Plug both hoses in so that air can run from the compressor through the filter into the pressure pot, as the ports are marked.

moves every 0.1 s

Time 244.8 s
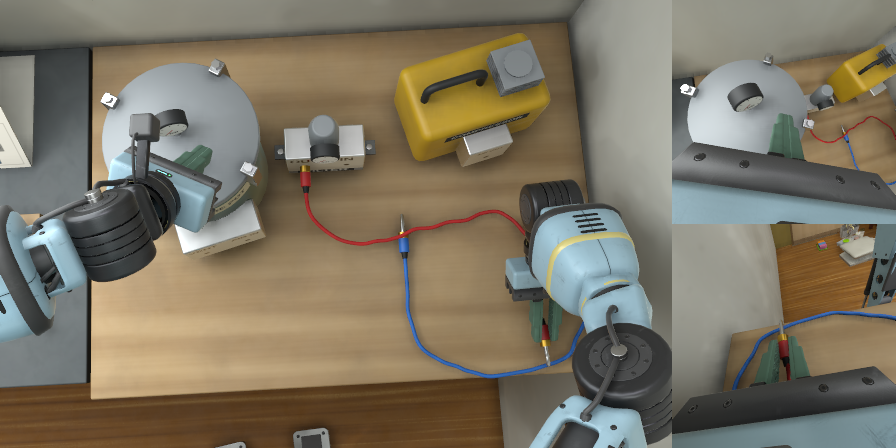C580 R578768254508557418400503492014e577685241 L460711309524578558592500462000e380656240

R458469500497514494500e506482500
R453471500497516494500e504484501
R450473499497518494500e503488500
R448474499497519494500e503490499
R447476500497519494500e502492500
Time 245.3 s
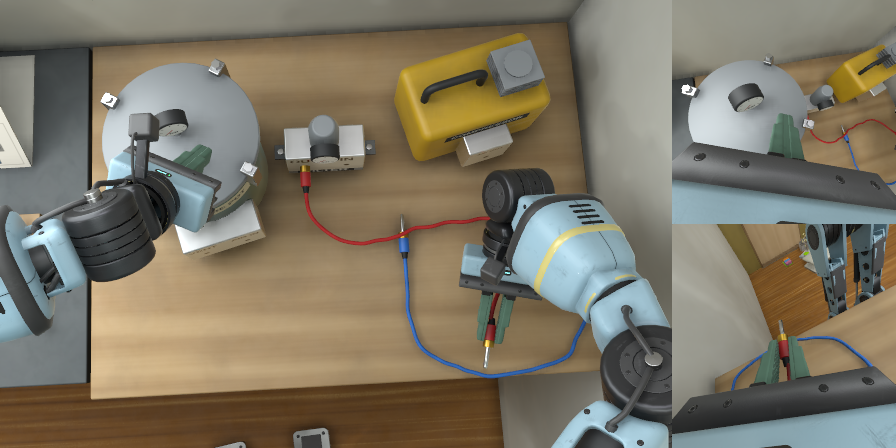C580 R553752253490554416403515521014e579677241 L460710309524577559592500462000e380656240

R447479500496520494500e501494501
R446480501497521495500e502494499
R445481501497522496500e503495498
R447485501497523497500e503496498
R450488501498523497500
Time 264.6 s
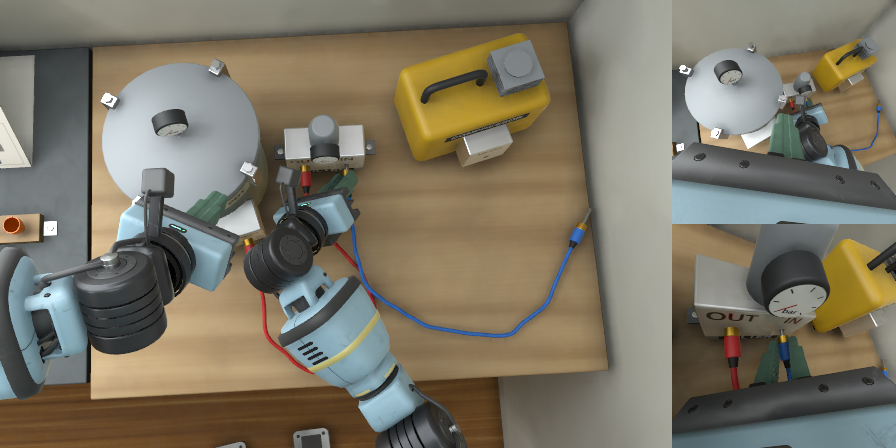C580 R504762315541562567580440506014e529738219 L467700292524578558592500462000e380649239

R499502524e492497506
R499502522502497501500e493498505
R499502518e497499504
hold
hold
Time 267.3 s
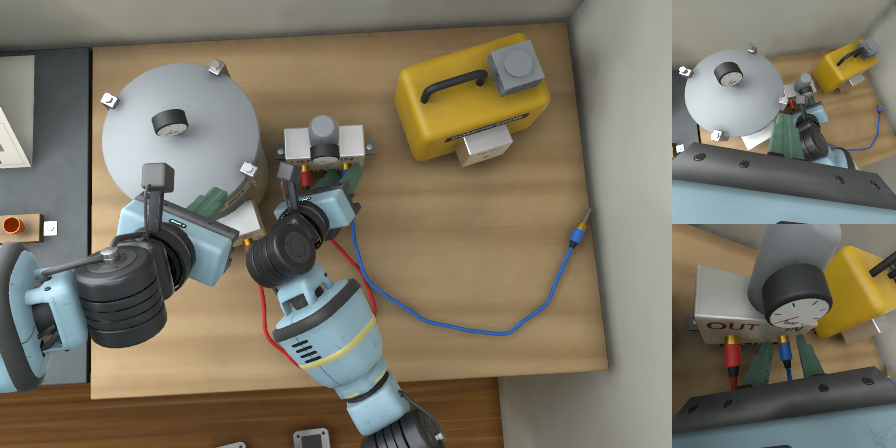C580 R504762317540561569580441506034e524739215 L467700294524578558592500462000e380649239

R499496495499499501500
R499492489499499504500
R501484484501501509500
R503478480502502512500
R505478478501502512500e497508478
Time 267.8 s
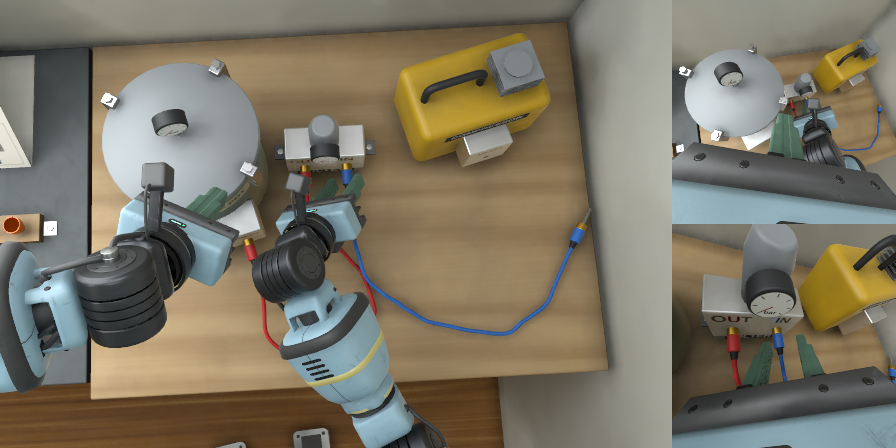C580 R504755311532565569587451505034e526742210 L467700294524578558592500462000e380649239

R505483477500501509500e493508477
R500493477499499502500
R497500478498498498500
R497500482
R499498487499499501500
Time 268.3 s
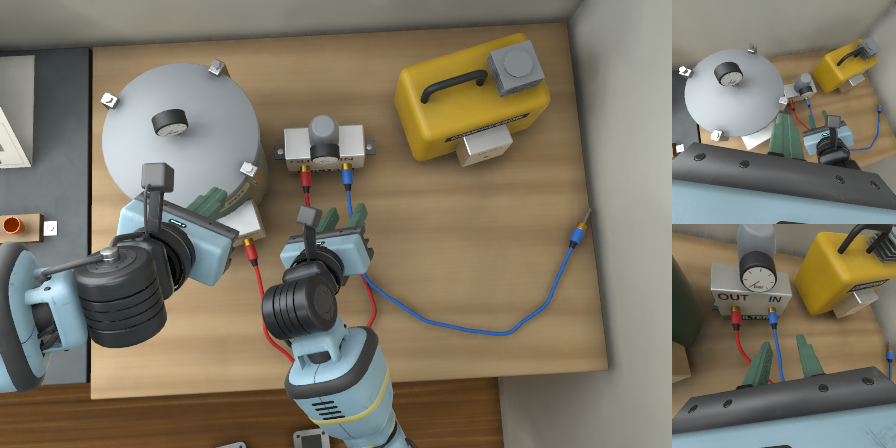C580 R504750299527568568590457507034e525745200 L467701294524578558592500462000e380649239

R500498493
hold
hold
hold
B500498496
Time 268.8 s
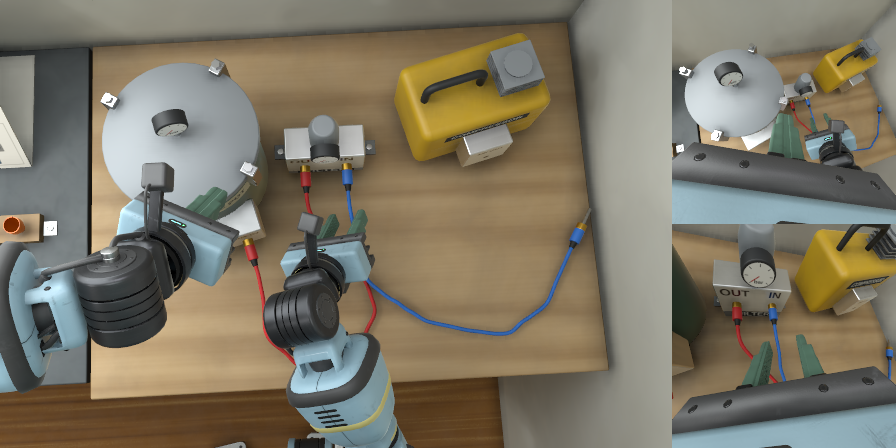C580 R504750297526568568590458508034e525745199 L467700294524578558592500462000e380649239

B501494485
B501489470
B502483456
B502478445
B502475436
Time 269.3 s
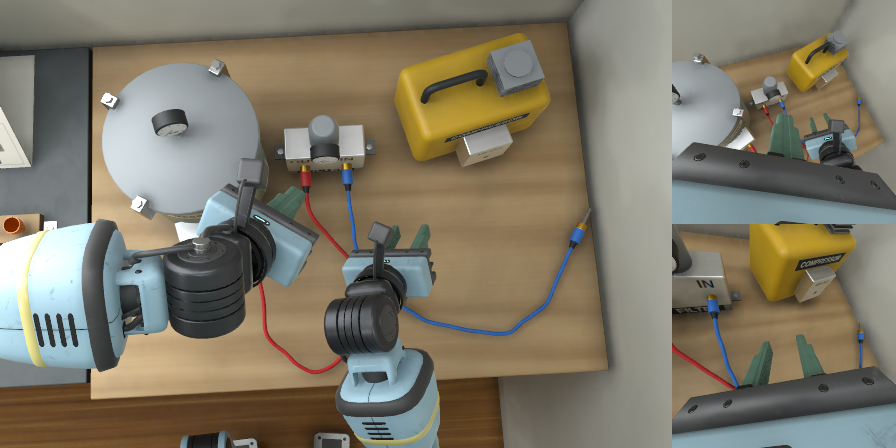C580 R527750292535568564590457497034e536745192 L489701294531578554587500450000e397649250

B502473431
B502472428
B502473429
B502475434
B502478442
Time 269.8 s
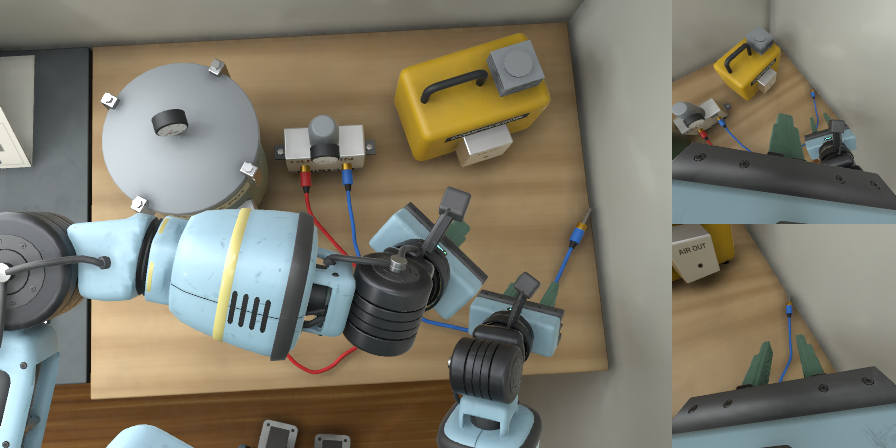C580 R576750271551569552586458471034e554745174 L540701283545578543569500428000e435649267

B501481452
B501486464
B501492479
hold
hold
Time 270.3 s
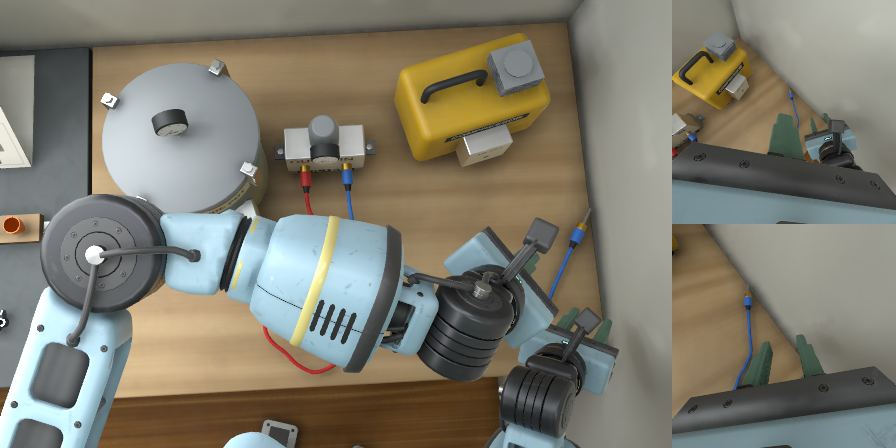C580 R590750261556568547583458463034e560745165 L556701276549578539562500422000e453649271

hold
hold
hold
hold
hold
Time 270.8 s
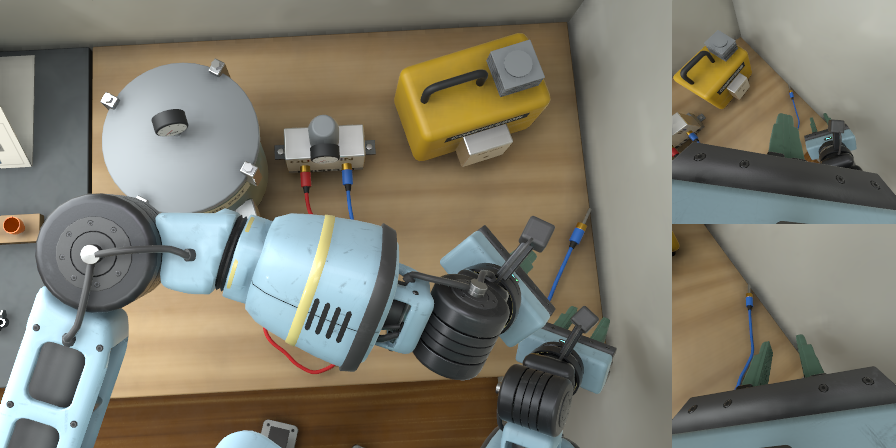C580 R590750262556568547583458463034e560745165 L555701277549578539562500422000e453649271

R500502505502500501500 L498504508
R500505511504500502500 L497509517500499500500
R500508518508501504500 L495516529500497500500
R499509524511502506500 L494521539500496500500
R499512530514503507500 L493524546500495500500
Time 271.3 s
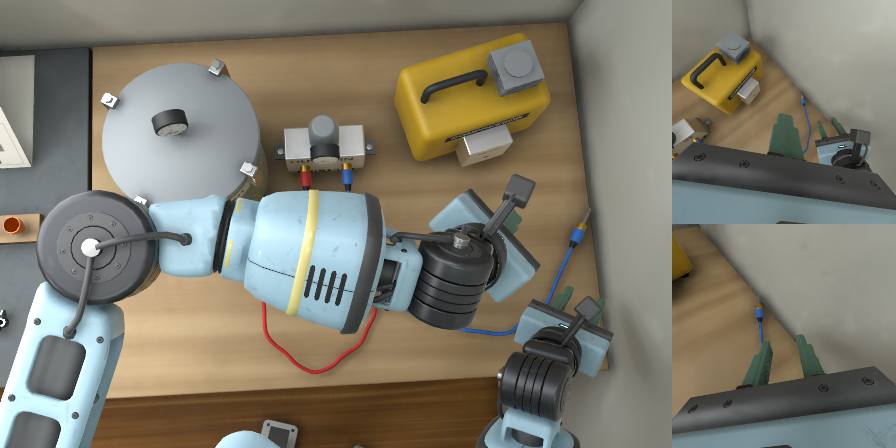C580 R590754271552566555585469456034e558745167 L553708291547578541566500425000e451654272

R500514533516503508500 L492524549500494500500
R501513530516502509500 L491525549500494500500
R502509524515500509500 L491525549500494500500
R503508520513500508500 L491524549500494500500
R503509517511500506500 L492523549501495500500
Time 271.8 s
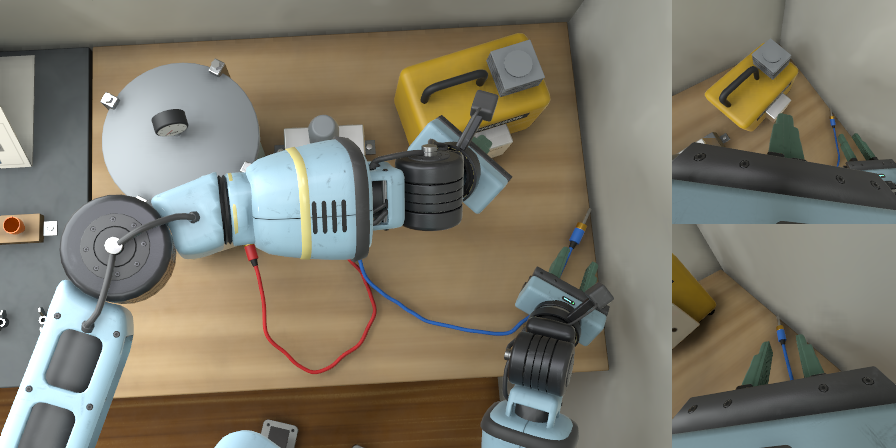C580 R590759284545557569586494450034e556744171 L548720315542578545573500432000e451664273

R502508514507499504500 L493523546501495499500
R502507510 L493522540500495499500
R502504505 L495519529
L498514517501499500500
L499508507501499500500
